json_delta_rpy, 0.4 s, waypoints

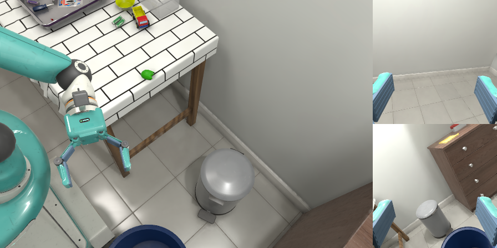R 504 -78 950, 36 93 -7, 83 -36 -42, 96. L 371 349 1083, 93 -37 -7, -36 -93 12, 96. Camera 578 347 1600, -32 34 -88, 66 75 5

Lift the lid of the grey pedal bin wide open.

{"right": {"position": {"x": -0.3, "y": 0.2, "z": -40.7}}, "left": {"position": {"x": -0.3, "y": 0.7, "z": -40.4}}}
